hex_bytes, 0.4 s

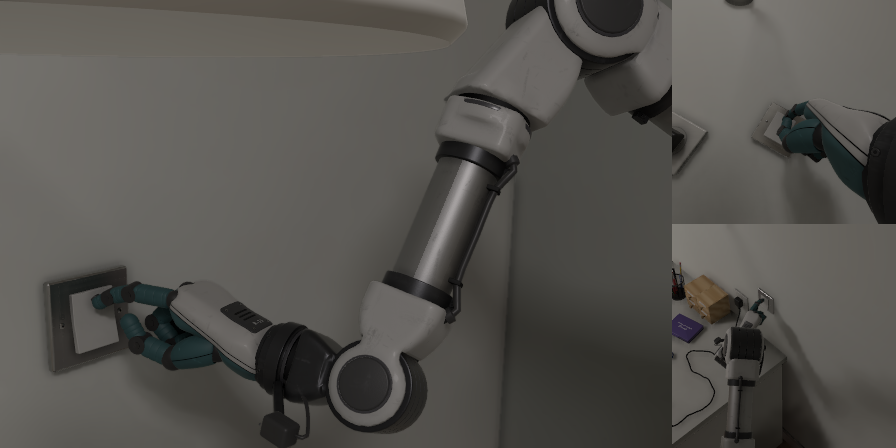R -184 256 642, -79 51 34, -45 -86 24, 0, tips 33 78 95, 29 108 121, 6 40 64, -10 37 58. Camera 1226, 0 19 98, 100 -1 0

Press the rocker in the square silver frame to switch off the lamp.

8936A15E3800800800FFF800800800800800800800800800800800800
